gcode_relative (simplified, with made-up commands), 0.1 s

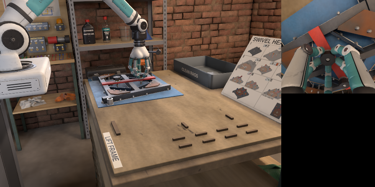R 606 242 74, -1 0 -100, -99 -16 1, 37, tips 0 -28 147, 25 -8 147, 15 20 147, -15 22 147, -25 -8 147. Base. Camera 256 -935 394, 27 91 -33, 95 -30 -4

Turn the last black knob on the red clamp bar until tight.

G91 G1 X0.0 Y0.0 Z0.0 A0.0 B0.0 C-11.0 S18.5
M100 (thumb) 0.0 11.2 -6.6
M100 (index) -14.7 4.4 -10.8
M100 (middle) -8.9 -12.2 -10.4
M100 (ring) 9.2 -12.0 -10.4
M100 (little) 14.4 4.4 -10.2
